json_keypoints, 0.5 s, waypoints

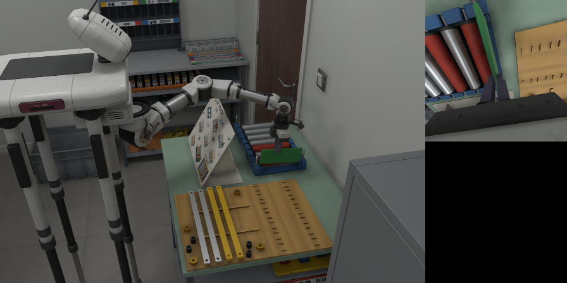R 844 55 130, -9 1 -100, 1 -100 -1, 7. Base. Camera 293 -1411 1169, 15 83 -54, 98 -18 -2
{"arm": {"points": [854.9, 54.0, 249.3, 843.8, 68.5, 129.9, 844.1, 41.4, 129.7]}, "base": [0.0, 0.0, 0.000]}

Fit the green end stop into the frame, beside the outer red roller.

{"arm": {"points": [855.2, 56.4, 248.2, 844.3, 67.0, 128.8, 844.4, 47.0, 128.7]}}
